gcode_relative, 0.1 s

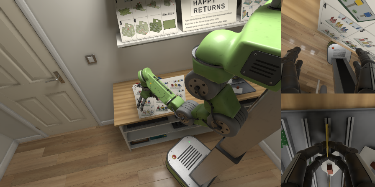R 191 -709 51, 0 0 -100, -88 47 0, 0, tips 19 -8 147, 18 6 147, -18 6 146, -18 -6 146. L 404 218 219, 0 0 -100, 0 -100 0, 126, tips 18 74 147, 18 -74 147, -18 -74 147, -18 74 147. Base. Camera -59 560 932, 58 -37 -73, -61 -78 -10

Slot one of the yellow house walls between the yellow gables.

T1 M100 (thumb) 0.0 0.9 -0.3
T1 M100 (middle) 0.0 -0.9 -0.9
